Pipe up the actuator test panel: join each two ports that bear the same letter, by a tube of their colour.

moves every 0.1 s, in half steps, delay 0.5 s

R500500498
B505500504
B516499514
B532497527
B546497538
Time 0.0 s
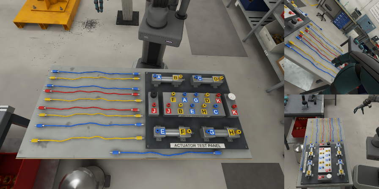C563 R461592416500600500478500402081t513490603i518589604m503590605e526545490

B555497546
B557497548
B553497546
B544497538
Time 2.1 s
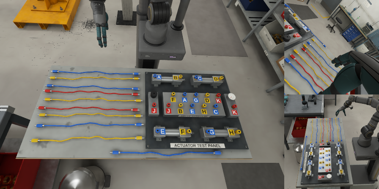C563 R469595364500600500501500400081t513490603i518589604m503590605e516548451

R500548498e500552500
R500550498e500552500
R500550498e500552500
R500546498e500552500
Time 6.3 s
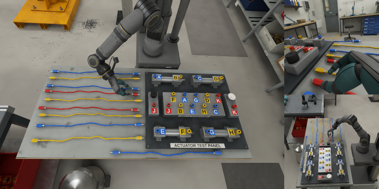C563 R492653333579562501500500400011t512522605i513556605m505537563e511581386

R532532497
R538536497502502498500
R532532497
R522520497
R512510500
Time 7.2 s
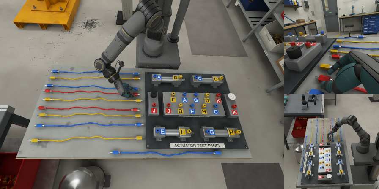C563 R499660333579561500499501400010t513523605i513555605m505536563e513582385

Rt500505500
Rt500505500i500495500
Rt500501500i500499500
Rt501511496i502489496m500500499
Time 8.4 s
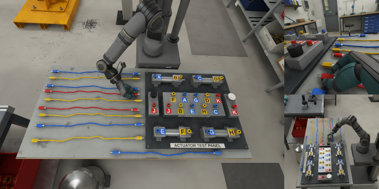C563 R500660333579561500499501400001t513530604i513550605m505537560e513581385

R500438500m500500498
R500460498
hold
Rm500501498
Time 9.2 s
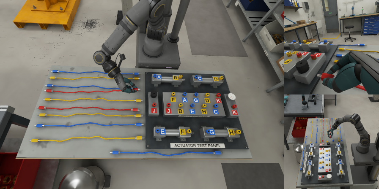C563 R500646333579561500499501400001t513530604i513550605m506537554e516575393

R545448464499484532500
R566444452499480540500
R586442439498478548500
R600442436494478552500
R608444436492476554500
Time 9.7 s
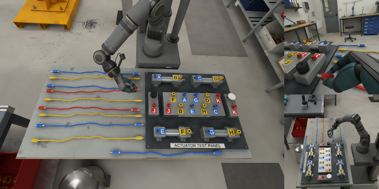C563 R501644332577563501501501400001t513530604i513550605m506538553e518574395

R612448440488476554500
R618454444486476553500
R622458450482478551500
R629464457480478549500
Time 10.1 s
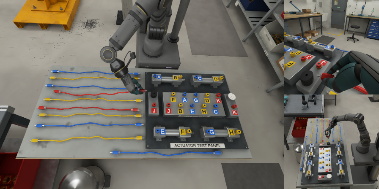C563 R512635324559580509512502401001t513530604i513550605m506538553e525569403

R631468465478478549500
R633474473476476547500
R635480481474476545500
R636486491472474543500
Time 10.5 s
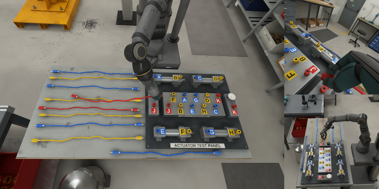C563 R531627313528596510526502403001t513530604i513550605m506538553e530567408

R638492503471474541500
R635498517471472537500e542504512
R633506531471470535500
R628514549471468533500
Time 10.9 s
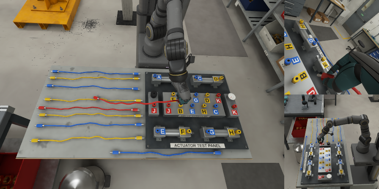C563 R554622307498600498539499408001t513530604i513550605m506538553e535568409

R622520564473466531500
R613530576475464527500
R601536582477464523500
R585544579479466521500
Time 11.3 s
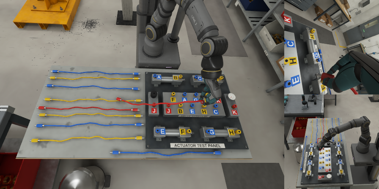C563 R577621307476595479554495416001t513530604i513550605m506538553e543568410

R565550568481470517500
R542556547486478513500
R521556525492486508500
R506540510496494504500
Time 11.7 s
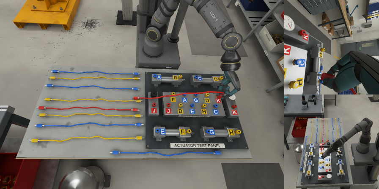C563 R599624318466584458571494430001t513530604i513550605m506538553e546568415

hold
hold
hold
hold
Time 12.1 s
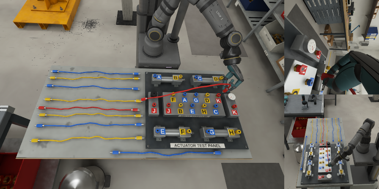C563 R610633329467575443582494444001t513530604i513550605m506538553e549569418

hold
hold
R496498498
R496498496
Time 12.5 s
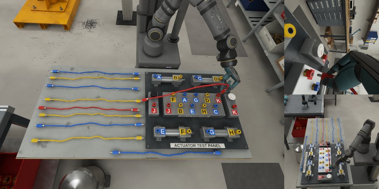C563 R610637330467574442583495445001t513530604i513550605m506538553e550569418

hold
R498498498
hold
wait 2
R500504498498500504500t504525488
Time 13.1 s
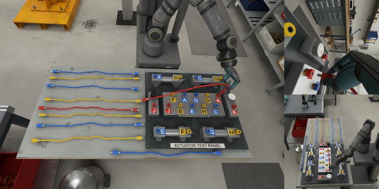C563 R610637329467574442583495445001t513530604i513550605m506538553e550569418

R500510496498500506500
R500514498498500506500
R500512498
hold
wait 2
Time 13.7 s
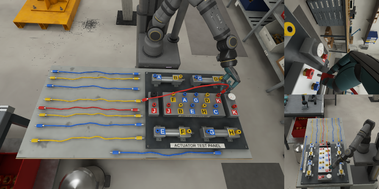C563 R610637329466574442583495445001t513530604i513550605m506538553e551569418

R498504500502500504500
R498508500504500508500
R498508498
R498508498t501525489i505474486
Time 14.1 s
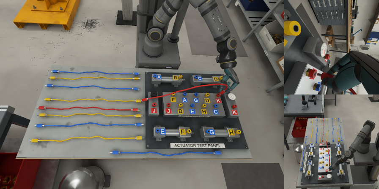C563 R611639329464573441584497445001t514530604i513550605m506538553e552570417

R498508498
R498510500
R498510498
hold
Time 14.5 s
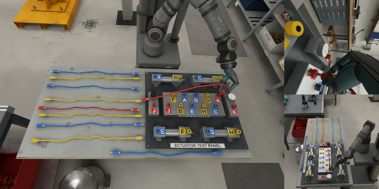C563 R611640329462572442584500445001t514530604i513550605m506538553e553570417

hold
R496504498t505526488
hold
hold
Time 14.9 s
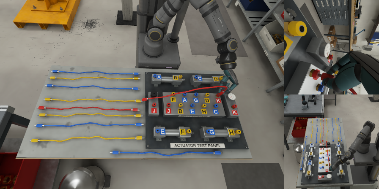C563 R611641329462572442584500445002t512529604i514549605m506538553e554570417

R496508498
R494512498
R494516500
R492518500
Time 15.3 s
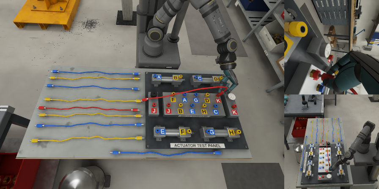C563 R611641329462572442584500445002t512529604i514549605m506538553e554571417

R494516498
R494514498
hold
hold
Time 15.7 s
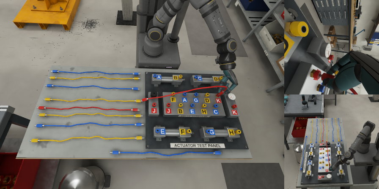C563 R611642329462572442584500445002t512529604i514549605m506538553e554571417

hold
hold
R494506496t505520492i504480491
R496500496t501507498i501493498
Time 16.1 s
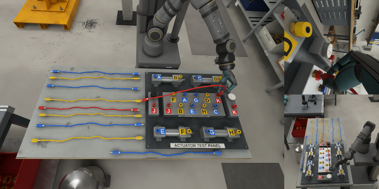C563 R610643330462572442584500445002t512529604i513549605m506538553e555571417

R498494496t500499500i500501500
R500488498502500500500i500501500
R502480502504500498500t500499500i500501500
R504474504504500496500t499498500i500502500
R502476502t500497500i500503500
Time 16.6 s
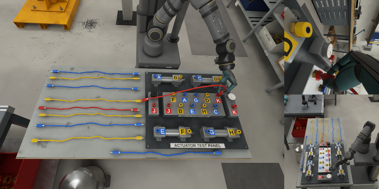C563 R610643330462572442584500445002t512529604i513550605m506538553e554571417

R498482496502500498500t500497499i500502500
R496490494m500500501
Rt501498500m500499504
Ri500501500m500500505
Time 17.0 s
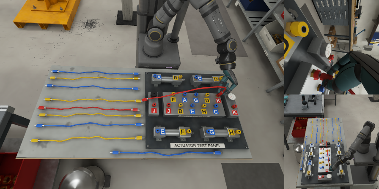C563 R611641330462573443584501445006t512526605i513552605m506538553e553570417

Rm500499503
Rm500498504
Rt500501500m500499504
R494496496m500499503
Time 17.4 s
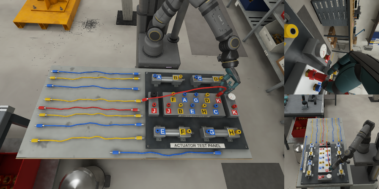C563 R611638329463574444584500445010t512523604i513554605m506538553e552570417

R490494492t500503500i499498500m500501503
Rt500505500i500496500
Ri500496500
Rt500504500i500495500
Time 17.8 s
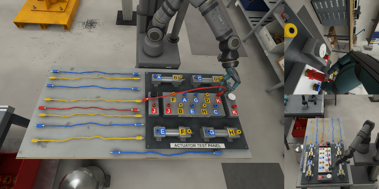C563 R611638329463574444584500445010t512522604i513555605m506536560e552570417

Rt500504500i500495500
Rt500504500i500495500
Rt500504500i501495500
Rt500501500i500498500
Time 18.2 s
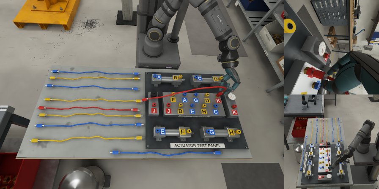C563 R610637329463574444584500445005t512527604i513552605m506536562e551569416

Rt501509497i502490496m500500499
Rt502518493i503482492m500500497
R498500498t503523490i505477489
R498504498m500500497
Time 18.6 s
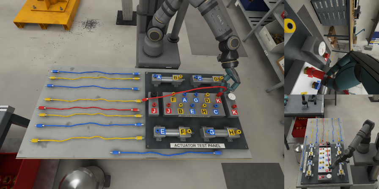C563 R610637329463574444584500445000t512530605i513548606m506536562e551569416

R498508500t502524489i503476487m500500497
R498512500i505477488
R498516500m500500497
R498518500
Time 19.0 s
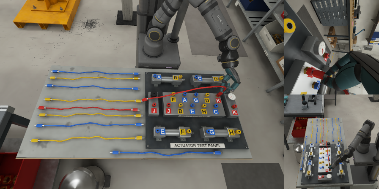C563 R610637328463574444584500445000t513532604i516546605m506537560e551569416

R498518500
R498518498m500500498
hold
hold
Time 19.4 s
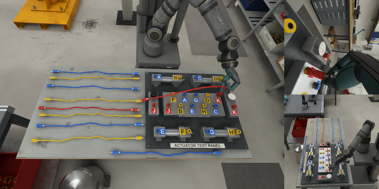C563 R610638329464574444584500445000t511532604i514546605m506537557e551569416

Ri505476488m500501498
hold
hold
R496520496
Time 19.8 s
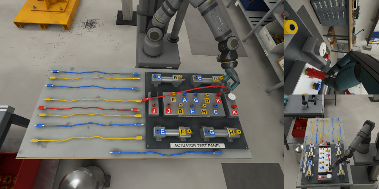C563 R610638329464574443584499445000t511532604i514546605m506537554e552570416

R496524496
R496526496
R496528496
R494524496
